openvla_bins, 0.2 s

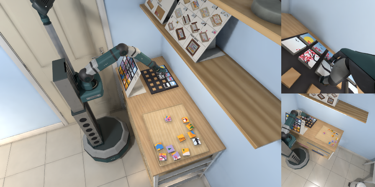R 215 -178 1711, 3 61 80, 94 -28 18, 29, tips 16 17 124, 15 78 125, 7 44 66. Base. Camera 1227, -6 -65 -76

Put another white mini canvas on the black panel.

128 128 129 130 130 126 38 128 128 128 128 128 128 128 128 128 128 128 128
